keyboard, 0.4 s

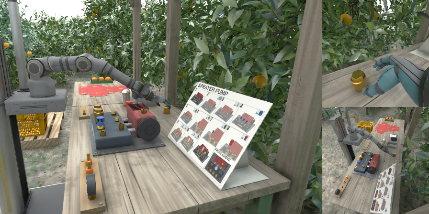R 30 349 1289, 34 71 62, 87 1 -50, 59, tips 12 3 104, 20 75 106, 5 75 106. Base. Camera 412, 1 27 96, 100 -3 0

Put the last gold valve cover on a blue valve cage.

> d17 f20 w35 l1
